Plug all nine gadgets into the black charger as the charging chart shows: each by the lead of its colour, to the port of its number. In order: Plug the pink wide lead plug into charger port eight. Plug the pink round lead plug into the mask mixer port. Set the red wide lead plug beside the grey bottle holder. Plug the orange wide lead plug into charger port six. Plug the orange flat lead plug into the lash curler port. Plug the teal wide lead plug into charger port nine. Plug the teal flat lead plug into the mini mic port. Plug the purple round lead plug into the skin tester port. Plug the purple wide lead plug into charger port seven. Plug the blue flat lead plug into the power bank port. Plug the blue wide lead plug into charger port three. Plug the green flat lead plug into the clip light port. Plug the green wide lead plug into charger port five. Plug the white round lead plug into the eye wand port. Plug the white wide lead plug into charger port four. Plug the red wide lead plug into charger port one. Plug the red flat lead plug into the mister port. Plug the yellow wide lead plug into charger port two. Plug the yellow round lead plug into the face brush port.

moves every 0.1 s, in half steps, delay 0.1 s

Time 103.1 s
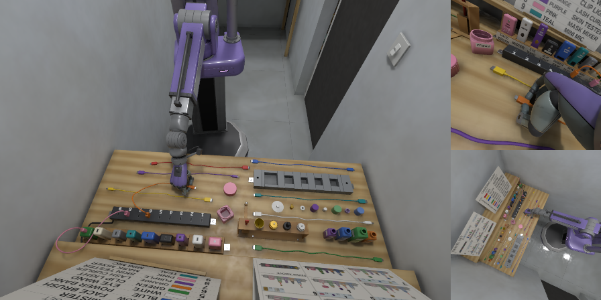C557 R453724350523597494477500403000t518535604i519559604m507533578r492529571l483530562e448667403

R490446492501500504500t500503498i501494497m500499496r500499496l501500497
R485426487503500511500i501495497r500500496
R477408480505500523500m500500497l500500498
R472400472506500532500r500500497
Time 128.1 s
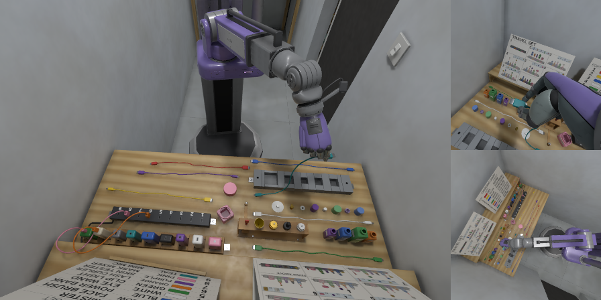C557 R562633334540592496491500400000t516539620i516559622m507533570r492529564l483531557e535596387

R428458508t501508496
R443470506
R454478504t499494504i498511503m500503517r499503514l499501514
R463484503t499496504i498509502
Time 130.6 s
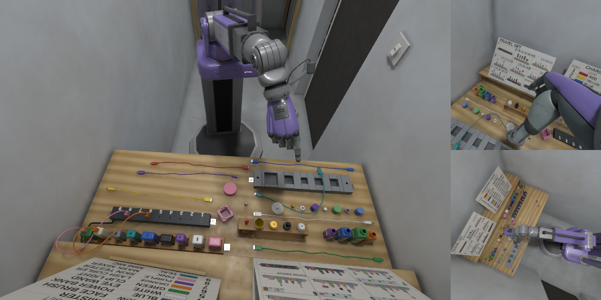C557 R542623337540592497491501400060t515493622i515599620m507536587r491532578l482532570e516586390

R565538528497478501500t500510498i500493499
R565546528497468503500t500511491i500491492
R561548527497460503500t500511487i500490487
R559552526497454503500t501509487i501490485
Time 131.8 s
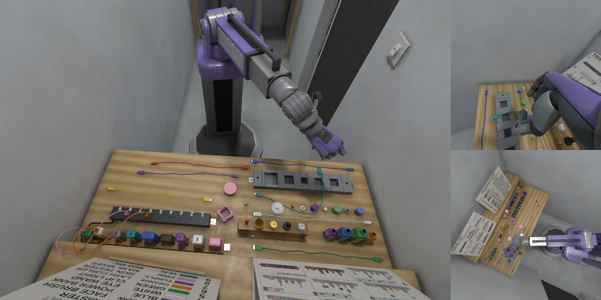C557 R579658353522595521576497435013t517524604i518569604m507536585r491531577l482532569e536615381

R537576515494444504500t501505499i501494498m500499497r500499497l501499498
R534576513496448505500t501500500i500500501m499500500r500500499l501500500
R530578512497452503500t501500501i500502501
R526578511497458503500t500499501r500501501
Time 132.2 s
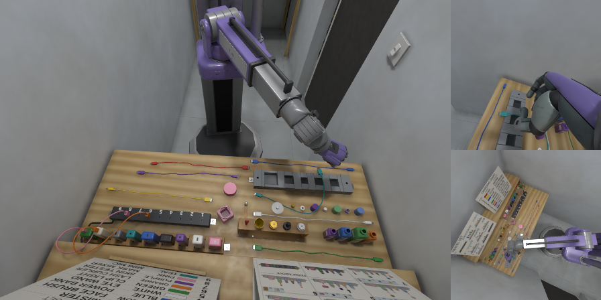C557 R588675356509596525596498471008t517528603i518566604m507536585r492530577l482532569e545627371

R522580511497466501500m500500501
R518580510497474501500l500500501
R513582506499484502500
R507580504
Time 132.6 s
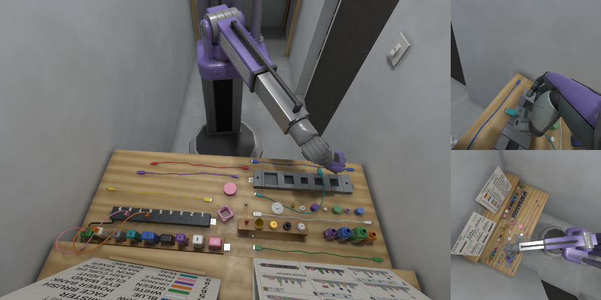C557 R592691358502597524600499495011t518527604i518569605m506536587r492531578l482532570e553642366

R505570504500498500500
R501552503
R499532502
hold
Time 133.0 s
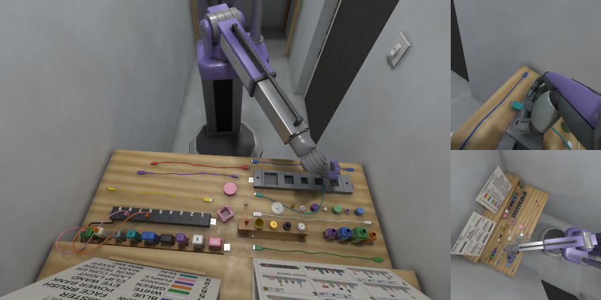C557 R594709358500597525600500501011t517527604i518569605m506536587r492531578l482532571e556656365

R497500501
R497498501
hold
R501502503
R508516503498500499500
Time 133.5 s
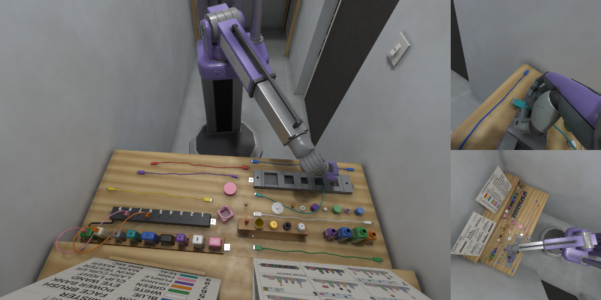C557 R594711359500597524600500501011t517527604i518569605m506536587r492531578l482532571e556657365

R510526501
R506526502
R499520502
R497514501
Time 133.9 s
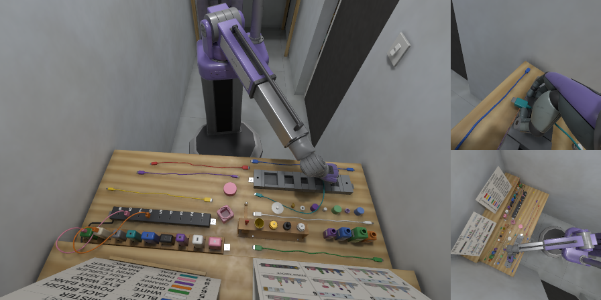C557 R596715359500597524600500501011t517527604i518569605m506536587r492531578l482532571e557661365

R497508501
hold
Ri499500501
hold
R497504501
hold
R497502501
Rt500503500i500498501
Rt500505500i500496500
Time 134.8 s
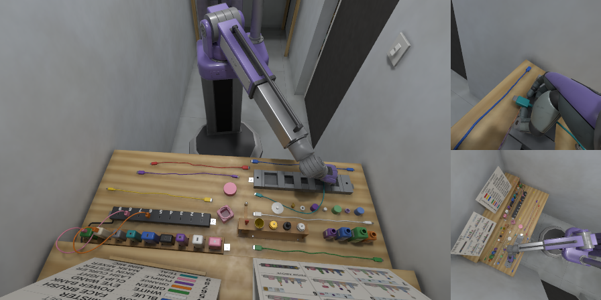C557 R596717359500597524600500501010t518527604i518568605m506536587r492531578l482532571e557663365

hold
Ri501496500
Ri501496500
Rt500501501i501496500
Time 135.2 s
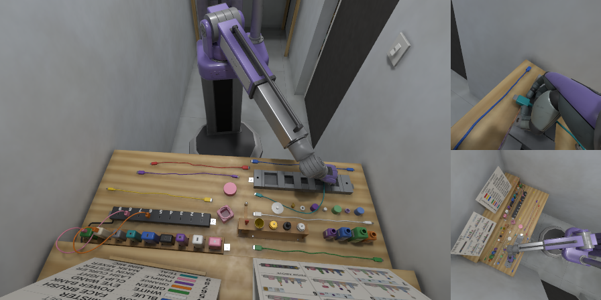C557 R596717359500597524600500501004t518531603i518564604m506536587r492531578l482532571e557663365

Rt500502501i500496500
Rt500499500i500499500
Rt500502499i500497499m500499498r500499497l501500498
Rt500504498i501495497m500498496r500499496l502499496
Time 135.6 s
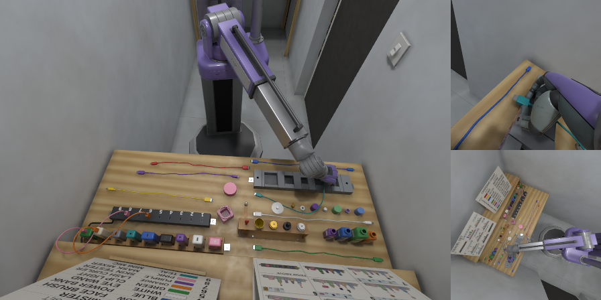C557 R596717359500597524600500501001t518532604i519561604m506536587r492531578l482532571e557663365

Rt500505498m500498496r500499496
R497500501t500506498i501493497m500498496r500499496l502499496
Rm500498496r500499496l502499496
Rm501499496r500499496l501499496
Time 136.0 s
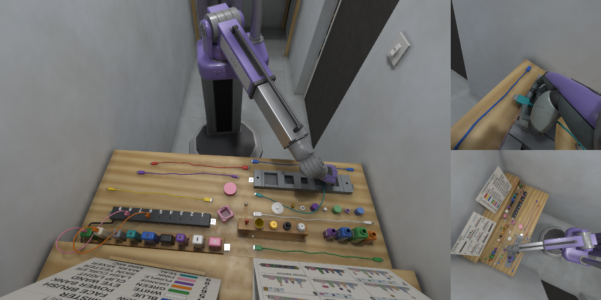C557 R596717359500597524600500501000t518533603i519561604m506534582r492530574l483531566e557663365

Rm501499496r500499496l501499496
R497498501t500508496i502491495m500499496r500499496
R497488501t500509495i502489494m500499496r500499496l501500497
R498478499i502490495m500499496r500499496
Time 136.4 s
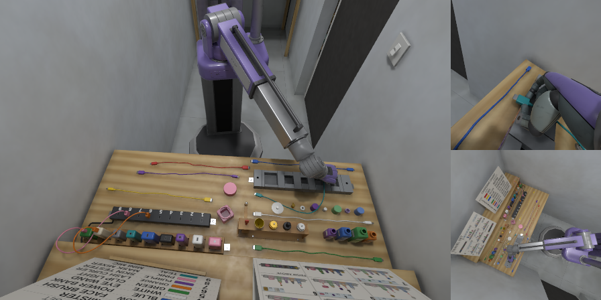C557 R596717359500597524600500501000t518534604i519561604m507532577r492529570l484530561e557663365

R499466497t500505497i501493497m500499496r500499496
R498458493t501503498i501495498m500500496r500500496l500501499
R499452491500502500500l500501499
R497450484498508499500m500501498l500501499
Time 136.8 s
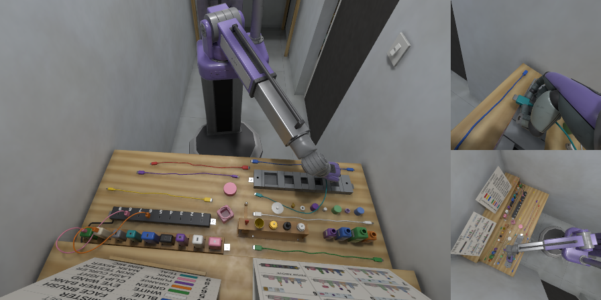C557 R596710357500597524600500500000t518534604i519561605m507532572r492528567l484530558e557657364

R496444469492522499500m500501498r500500497
R495444458485536501500
R493444451482546504500t499505497i501494497
R490446448481550506500t499506496i501492496r499501498
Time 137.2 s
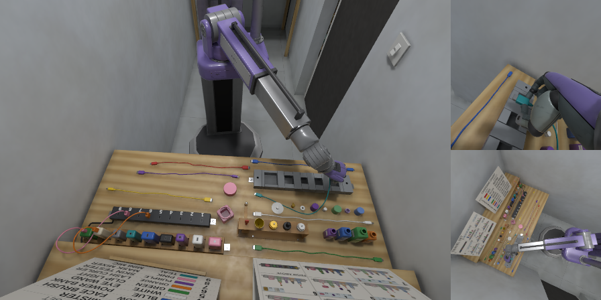C557 R596699350503599516598500481000t518534604i519561605m507533570r492528565l483531557e555647365

R488450448478552509500t500507496i502491495
R485458449477550513500t501508495
R482462452476550515500t501509495i502490494r500500498
R481464456473550516500i501489494
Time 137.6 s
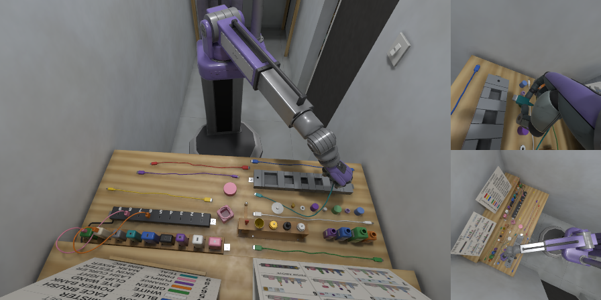C557 R593690339500600503586502450000t517534604i519561605m507533570r492529565l483531557e556637371

R481464462473548516500
R477468467477548518500t501510494
R474470470480550521500
R472470472484552522500
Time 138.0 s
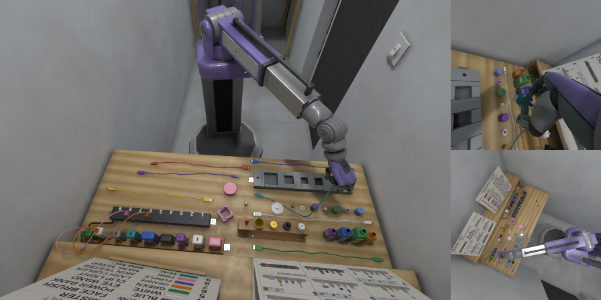C557 R588682329484598488559500419000t517534604i518560604m507533570r492529564l483531557e563632376

R471472473488552523500
R468472477492552525500
R464468482493552527500
R462464487494552530500
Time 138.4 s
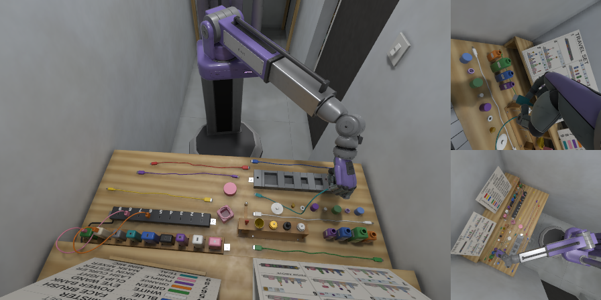C557 R581676323464593491525500403000t517534604i518560604m507533570r492529564l483531557e573628375

R460462493498550531500
R459460497499548534500
R454454499503548535500
R453448501506544534500
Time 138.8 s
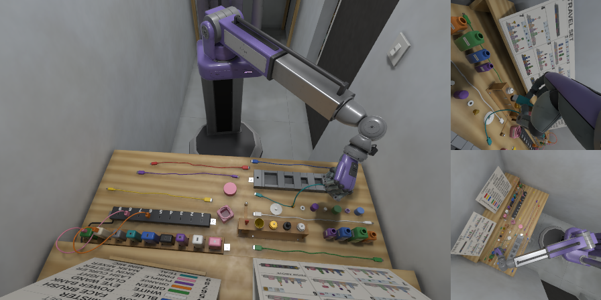C557 R572668322444582506489500401000t517534604i518560604m507533570r492529564l483531557e584625368

R455440502508538532500
R458430505510530528500
R463422509510524527500
R466422514511518523500
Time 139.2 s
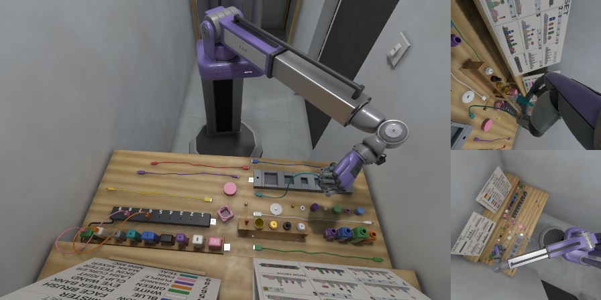C557 R563656322433570524466500406000t517534604i518560604m507533570r492529564l483531557e589619358

R465430516509512518500
R461444516505508510500
R453454520503504505500
R448464525t501507495i502492496
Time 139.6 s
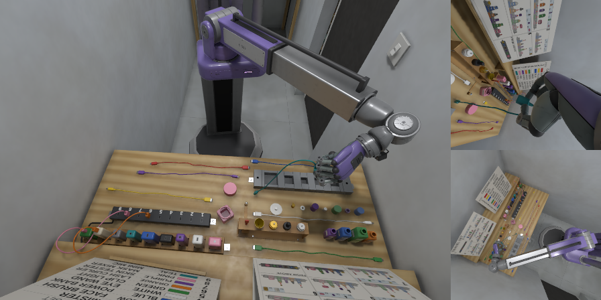C557 R555640326428560535456500410000t518534604i518560604m507533570r492529564l483531557e588610355

R442470527t500505496i501494497
R443476525
R448484523t500504497i501495498
R457490522
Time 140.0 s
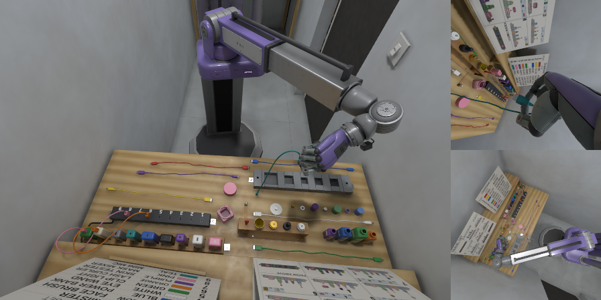C557 R543635331428560535456500410000t518534604i518561605m507533570r492529564l483531557e577605360

R469492517
R480494510
R488496504
R495498503
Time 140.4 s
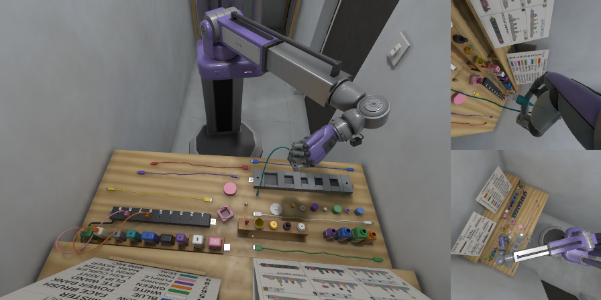C557 R537634334428559535456500410000t518534604i519561605m507533570r492529564l483531557e571604364

hold
hold
R497482501
R496464499
R489446501499500502500
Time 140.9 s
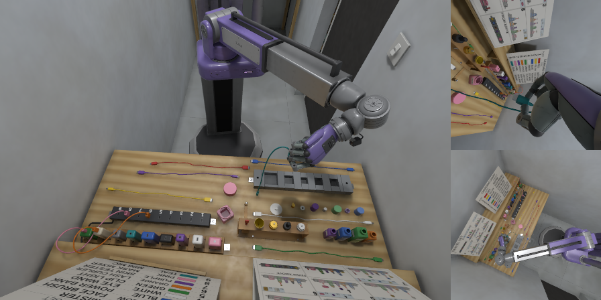C557 R537633334427559535456500410000t518534604i519561605m507533570r492529564l483531557e571603364

R479436506
R465442510
R454456510
R445476513i501493496
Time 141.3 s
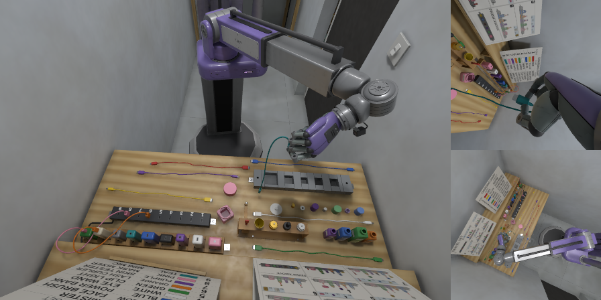C557 R533621334427559535456499410000t518534604i519561605m507533570r492529564l483531557e568593364

R435490516502500501500t501506497i501492496
R422496518t501504497i501493496
R411498519t500503497i500495497
R400498522t500505497i501494497
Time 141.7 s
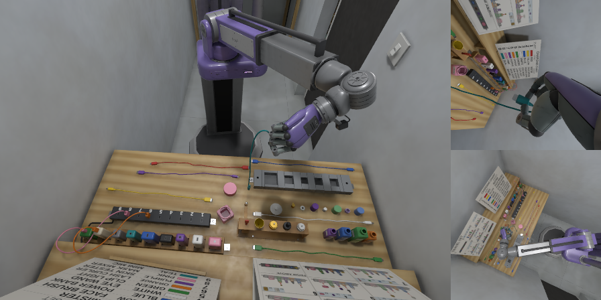C557 R522618336427558536456500410000t518534604i519561605m507533570r492529564l483531557e556591367

R393498523t500506496i501493496
R389498524t500507496i502491496
R388498526t501508495i502490495
R389498524t501509495
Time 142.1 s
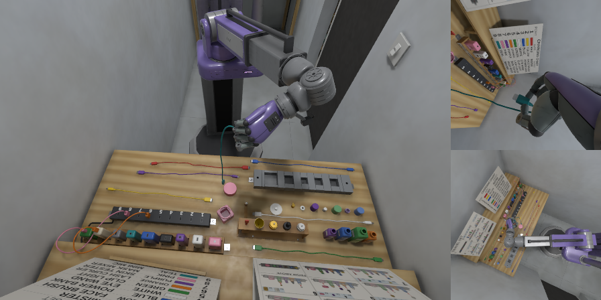C557 R497618341427559536456500410000t518534604i518561604m507533570r492529564l483531557e536591372

R389498524t501510494i502489494
R387498523
R389498524
R398498523
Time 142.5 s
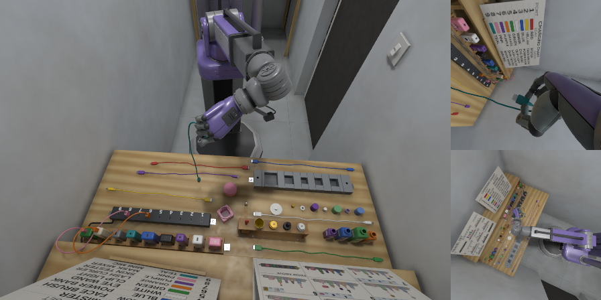C557 R473618346427559536456500410000t518534604i520561604m507533570r492529564l483531557e515592378

R406500522
R420516518
R432536515
R443556513
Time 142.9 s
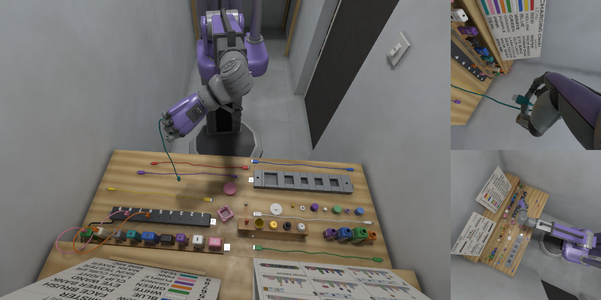C557 R453619350427559536456500410000t518534604i520561605m507533570r492529564l483531557e498593382

R452568511
R465562510
R475546506
R486524504
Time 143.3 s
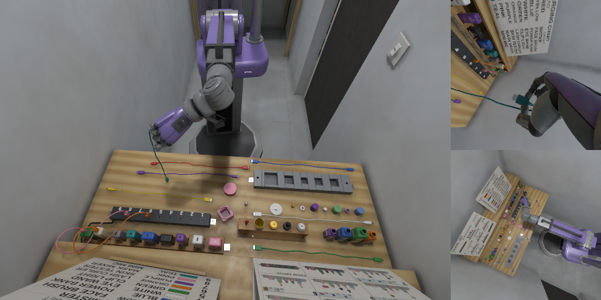C557 R443633352427558536456500410000t518534604i520561605m507533570r492529564l483531557e490605385

Rt501508495i500491495
Rt501505496i500494497
Rt501503497i500495498
Rt500504497
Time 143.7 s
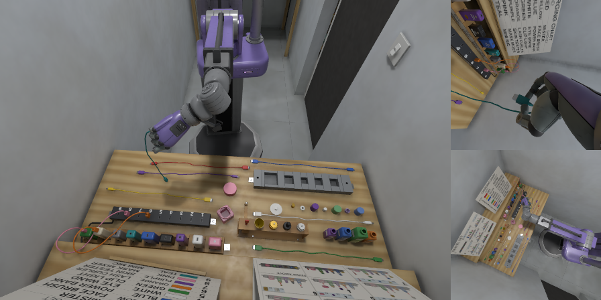C557 R441636352427558536456500410000t518534604i518561604m507533570r492529564l483531557e489607385

hold
R499500502
hold
hold
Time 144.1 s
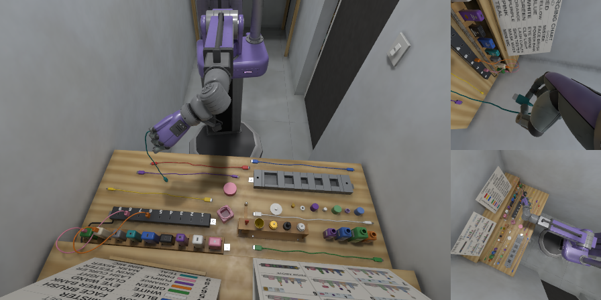C557 R441636352427558536456500410000t519534604i519561605m507533570r492529564l483531557e489607385

hold
hold
R482504503
R460512506
